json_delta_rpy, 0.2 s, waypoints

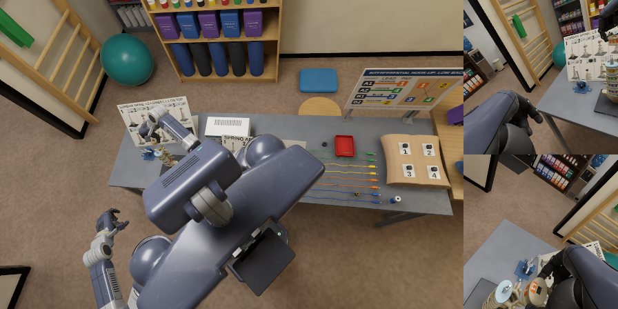R 646 12 318, -6 7 -100, 82 57 -1, 22, tips 16 20 124, 15 70 125, 6 45 63, -10 43 56, -22 42 51. L 423 331 344, 17 -26 -95, -98 0 -17, 30, tips 15 -16 124, 15 -78 125, 7 -43 74, -10 -40 66, -21 -39 59. Base. Camera -108 -11 1305, 37 -18 -91, -68 -72 -14

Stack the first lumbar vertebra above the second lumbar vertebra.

{"right": {"position": {"x": 1.4, "y": 0.7, "z": -9.8}, "rotation": {"roll": 0.3, "pitch": -0.4, "yaw": 4.4}, "grip": 0.07, "thumb": {"thumb_x": 0.4, "thumb_y": 17.5, "thumb_z": -3.9}, "index": {"index_x": 2.3, "index_y": -17.1, "index_z": -4.0}, "middle": {"middle_x": 0.0, "middle_y": 0.0, "middle_z": -0.1}, "ring": {"ring_x": -0.1, "ring_y": 0.2, "ring_z": -0.2}, "little": {"little_x": 0.4, "little_y": 0.0, "little_z": 0.1}}, "left": {"position": {"x": -0.2, "y": 0.3, "z": -0.1}, "grip": 0.32, "thumb": {"thumb_x": 0.1, "thumb_y": 0.1, "thumb_z": 0.0}, "middle": {"middle_x": 0.0, "middle_y": 0.0, "middle_z": 0.1}, "ring": {"ring_x": 0.0, "ring_y": 0.1, "ring_z": 0.0}, "little": {"little_x": 0.2, "little_y": -0.1, "little_z": 0.0}}, "base": {"forward": -0.1, "left": 0.1, "turn_left": 0.0}}
